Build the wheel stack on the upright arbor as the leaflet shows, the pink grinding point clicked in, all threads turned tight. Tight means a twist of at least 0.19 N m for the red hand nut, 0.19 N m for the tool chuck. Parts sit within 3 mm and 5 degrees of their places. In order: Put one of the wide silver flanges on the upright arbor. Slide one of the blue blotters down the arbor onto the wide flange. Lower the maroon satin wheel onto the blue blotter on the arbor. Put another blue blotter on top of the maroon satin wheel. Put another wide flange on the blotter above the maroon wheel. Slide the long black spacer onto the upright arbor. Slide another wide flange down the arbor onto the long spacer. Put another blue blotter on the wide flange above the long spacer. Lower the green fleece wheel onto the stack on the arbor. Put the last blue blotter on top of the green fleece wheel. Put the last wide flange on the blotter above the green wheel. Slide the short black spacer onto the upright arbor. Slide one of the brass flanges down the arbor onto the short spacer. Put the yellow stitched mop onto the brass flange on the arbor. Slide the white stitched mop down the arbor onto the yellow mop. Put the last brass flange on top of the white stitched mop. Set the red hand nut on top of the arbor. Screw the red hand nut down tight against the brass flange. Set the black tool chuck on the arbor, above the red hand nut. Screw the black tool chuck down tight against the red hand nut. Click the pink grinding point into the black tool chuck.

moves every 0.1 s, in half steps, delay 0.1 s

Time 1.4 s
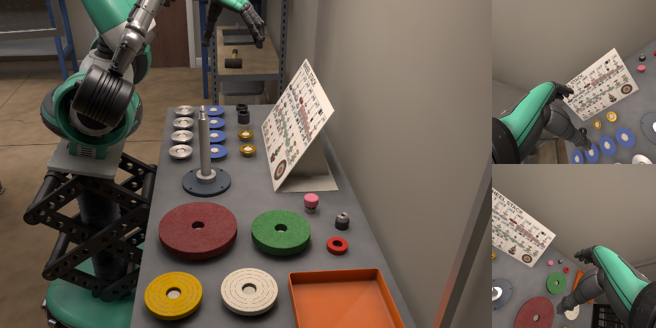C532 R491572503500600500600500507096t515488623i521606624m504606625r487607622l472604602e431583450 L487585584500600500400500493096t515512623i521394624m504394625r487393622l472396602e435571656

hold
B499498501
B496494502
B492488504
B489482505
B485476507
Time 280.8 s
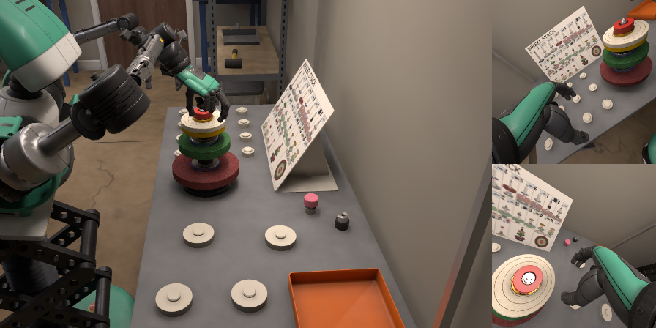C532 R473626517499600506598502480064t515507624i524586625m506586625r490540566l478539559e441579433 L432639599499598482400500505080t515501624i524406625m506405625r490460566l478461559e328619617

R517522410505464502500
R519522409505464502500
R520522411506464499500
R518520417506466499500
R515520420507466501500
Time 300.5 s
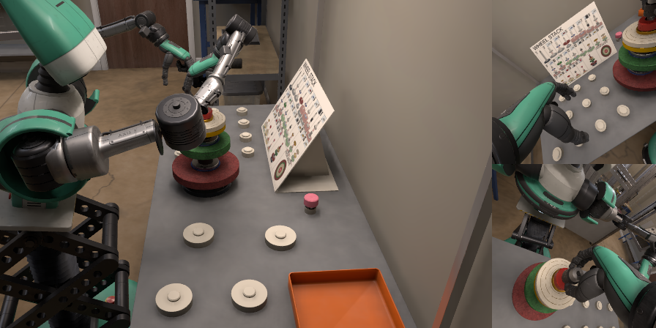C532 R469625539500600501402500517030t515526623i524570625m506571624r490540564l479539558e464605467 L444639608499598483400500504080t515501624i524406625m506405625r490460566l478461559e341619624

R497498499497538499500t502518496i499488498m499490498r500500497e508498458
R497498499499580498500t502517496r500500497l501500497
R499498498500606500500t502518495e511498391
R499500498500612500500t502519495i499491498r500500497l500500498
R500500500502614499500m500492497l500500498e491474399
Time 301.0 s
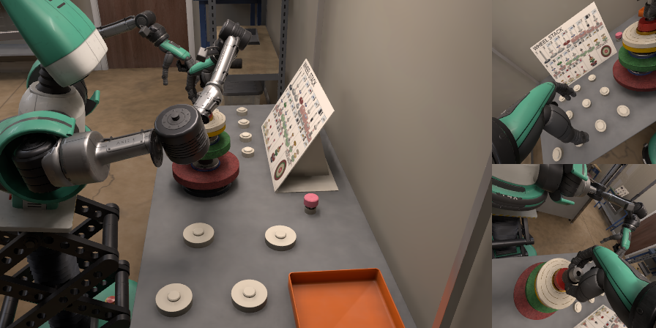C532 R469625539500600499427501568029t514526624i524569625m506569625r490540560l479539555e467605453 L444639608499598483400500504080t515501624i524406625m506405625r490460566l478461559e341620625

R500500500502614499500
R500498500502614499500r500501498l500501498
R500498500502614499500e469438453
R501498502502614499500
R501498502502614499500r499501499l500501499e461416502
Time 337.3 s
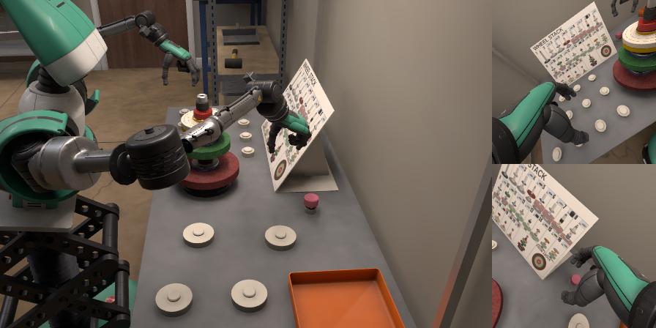C532 R526647511488598516588503546061t515509624i524585625m506585625r490540566l479539560e460601422 L444639608499598483400500504080t515501624i524406625m506405625r490460566l478461559e341619625

R574560464510466502500
R565554469509470500500
R556550473506480499500
R538542483502490499500
R515534494
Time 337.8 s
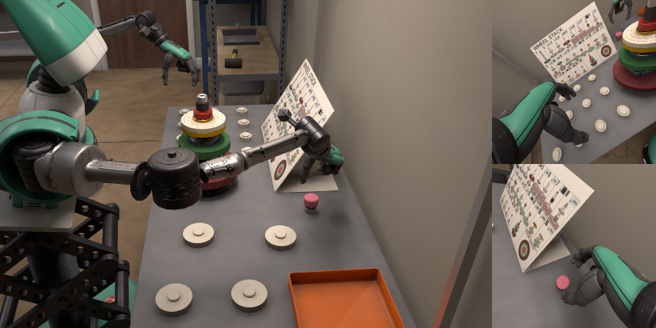C532 R545662502482596519574500568061t515509624i524585625m506585625r490541566l479539560e465616430 L444639608499598483400500504080t515501624i524406625m506405625r490460566l478461559e341619625

R501522502
hold
hold
hold
hold
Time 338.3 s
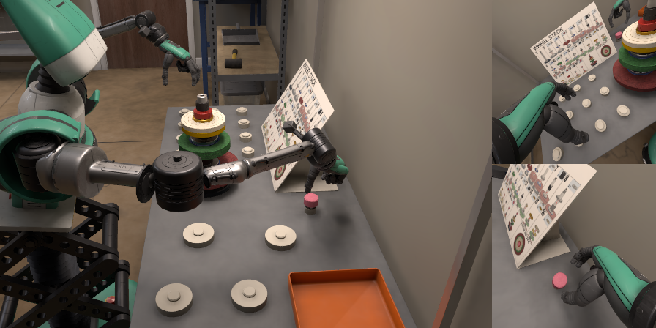C532 R546668501482597519573500569061t515509624i524585625m506585625r490540566l479539560e466619433 L444639608499598483400500504080t515501624i524406625m506405625r490460566l478461559e341619625

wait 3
R502498499
hold
hold
R498504501
R496520505
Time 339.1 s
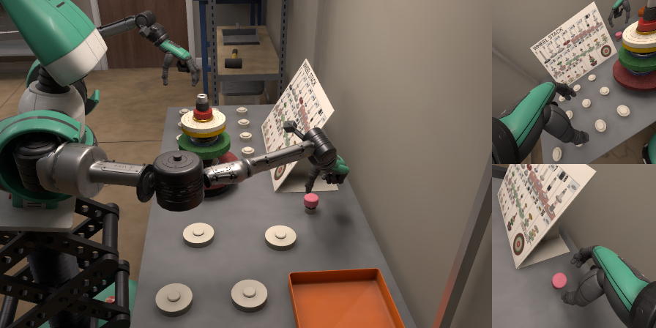C532 R547668501482597519572500569061t515509624i524585625m506585625r490540566l479539560e466619433 L444639608499598483400500504080t515501624i524406625m506405625r490460566l478461559e341619625

R495538507
R494548510
R492550511e500516500
R491546509e500512500
R492538506
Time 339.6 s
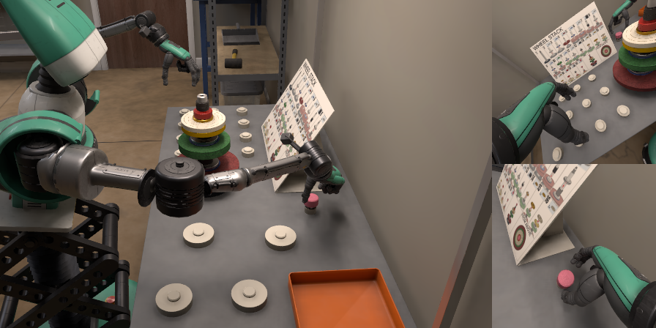C532 R545679504482597518572500569061t515509624i524585625m506585625r490540566l479539560e466623433 L444639608499598483400500504080t515501624i524406625m506405625r490460566l478461559e341620625

R496520505
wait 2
Rt500504500i500497500m500497500
Rt500509500i500491500m500492500
Rt500513500i500487500m500488500
Rt500511500i500488500m500488500
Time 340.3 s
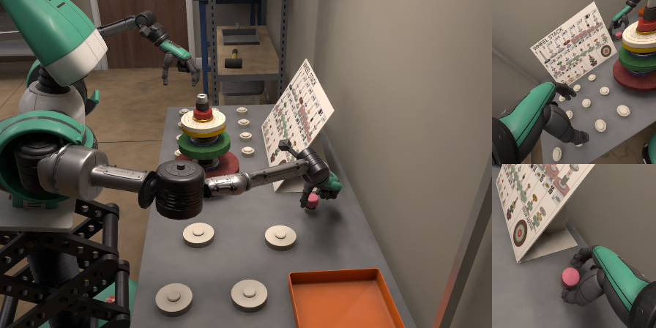C532 R544682504482597519572500569054t515513624i524581625m506582625r490540566l479539560e466624433 L444639608499598483400500504080t515501624i524406625m506405625r490460566l478461559e341619625

Rt500510500i500488500m500488500
Rt500497500i500499500m500495500
Rt500499500i499500500m500499500
Rt501514497i499495499m500495498r500500498l500501498
Rt502528493i498488497m500490496r500500497l501500497
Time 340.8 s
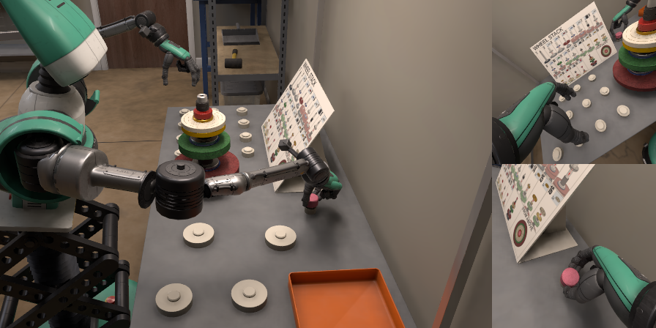C532 R544682504482597519573500569037t515518625i524571625m506569626r490540566l479539560e466624433 L444639608499598483400500504080t515501624i524406625m506405625r490460566l478461559e341619625

Rt503530491i498486496m500488495l501500497
Rt503530491i498483496m499485495r500500497l501501497
Ri498483495m499485494r500500497l501501497
Rt503530490
Rt503532489i498483495m500485494r500500497l500500498
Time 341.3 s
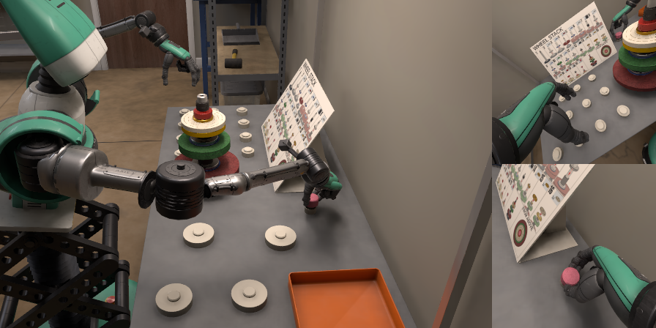C532 R544682504482597519572500569032t515522624i524570625m506568625r490540562l479540555e466624433 L444639608499598483400500504080t515501624i524406625m506405625r490460566l478461559e341619625

Rl500500498
Rt503533489r500501497l500500498
Rt504533488i497482495m500484494l500501498
R500496500t504534488r500501498
R500480500
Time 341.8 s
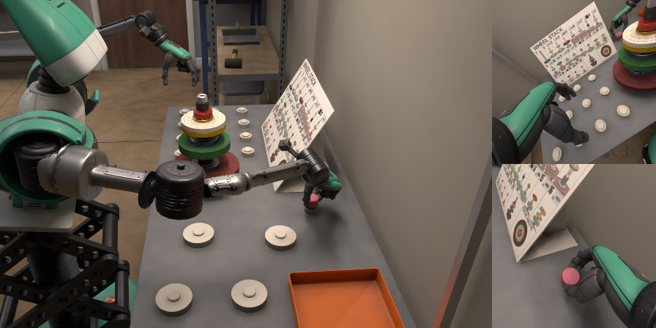C532 R544682504482597519573500569032t515522624i524569625m506568625r490541558l479540552e466624433 L444639608499598483400500504080t515501624i524406625m506405625r490460566l478461559e341619625

R500458500
R499436498r499501499l500501499
R496420500
R486410507
R472406515500498500500e494452483
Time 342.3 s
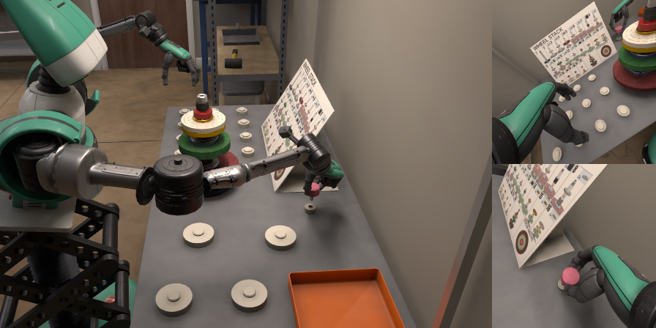C532 R544668504482597519573500569032t515523624i524570626m506569625r490542556l478542551e466618431 L444639608499598483400500504080t515501624i524406625m506405625r490460566l478461559e341619625

R451412523500496500500e489450474
R434418529500496500500e487454471
R422428536e484458470
R416432538500496500500e485460476
R415434539e485464480
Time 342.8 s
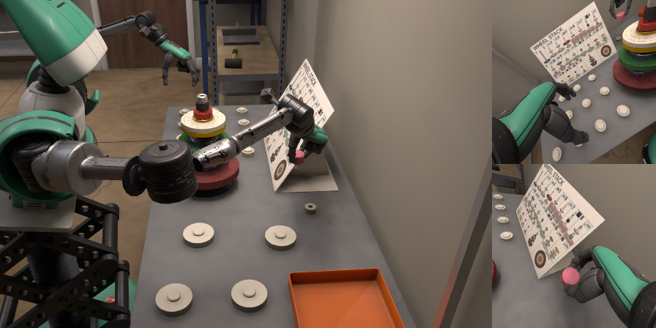C532 R531649510482597518571500570032t515523624i524570626m506569625r490542556l478542551e463608425 L444639608499598482400500504080t515501624i524406625m506405625r490460566l478461559e341619625

R415434539501496502500e487464489
R413436540501496502500e489464492
R413434540501496502500e488462499
R413436540498496501500e487462502
R414434542500496500500e488460508
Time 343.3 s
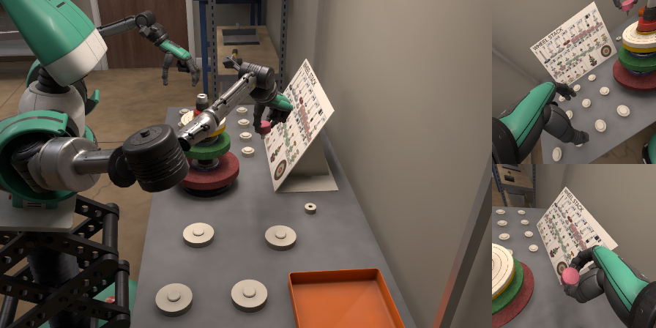C532 R508632521482597518569500572032t515523624i524570626m506569625r490542556l478542551e459598421 L444639608499598482400500504080t515501624i524406625m506405625r490460566l478461559e341619625

R413436540501496502500
R413436540501496502500
R413436540500496500500
R413438540500496500500
R415440539500496500500e487458527
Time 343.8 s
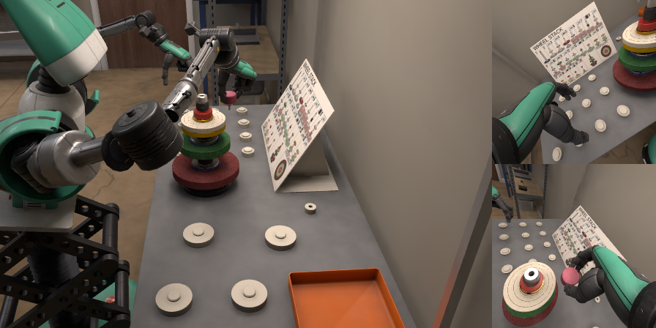C532 R486615531481597517567500574032t515523624i524570626m506569625r490542556l478542551e456588424 L444639608499598483400500504080t515501624i524406625m506405625r490460566l478461559e341619625

R424448537500496500500e485458528
R446474526
R469502514
R488518504
R498520501
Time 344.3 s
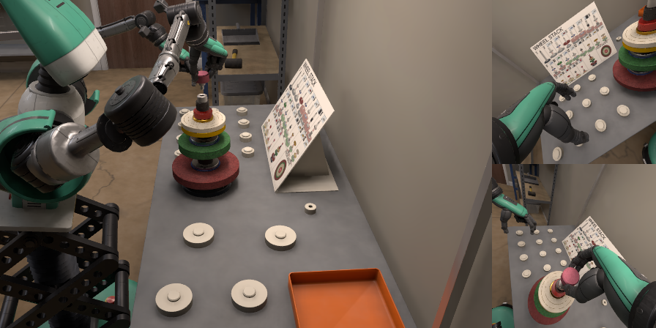C532 R469607539481597517565499576032t515523624i524570626m506569625r490542556l478542551e453581429 L444639608499598482400500504080t515501624i524406625m506405625r490460566l478461559e341619625

R500514500501500502500
R500504500
hold
hold
hold
R503502496
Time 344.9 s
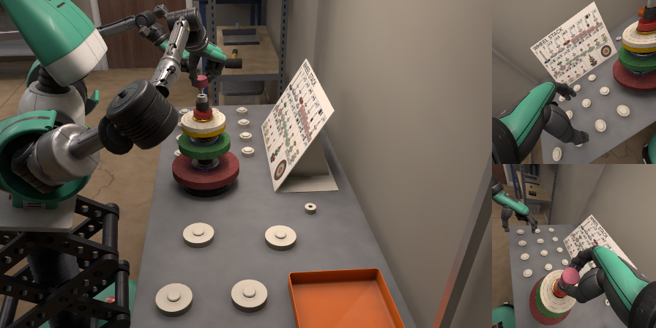C532 R469609539480597517565500576032t515523624i524570626m506569625r490542556l478542551e454582429 L444639608499598483400500504080t515501624i524406625m506405625r490460566l478461559e341619625

R504504495
R503506496
R501506497
R500506500
hold
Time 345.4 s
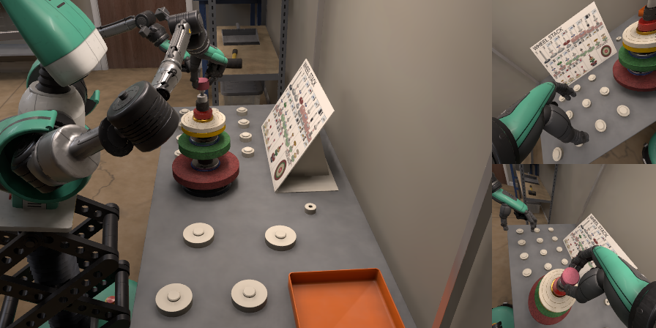C532 R469611539480596517565500576032t515522624i524570626m506569625r490542556l478542551e454583428 L444639608499598483400500504080t515501624i524406625m506405625r490460566l478461559e341619625

hold
R498500501
R497500499
R496500497
R498500496
R501500497
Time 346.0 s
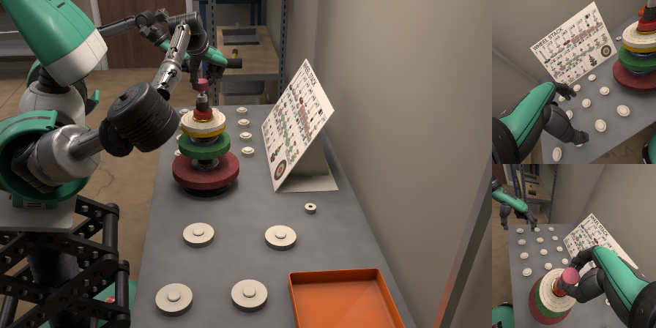C532 R469612539480597517565500576032t515523624i524570626m506569625r490542556l478542551e454583428 L444639608499598483400500504080t515501624i524406625m506405625r490460566l478461559e341619625

R501502497
R500504500
R498506501
R500506500
R500504500
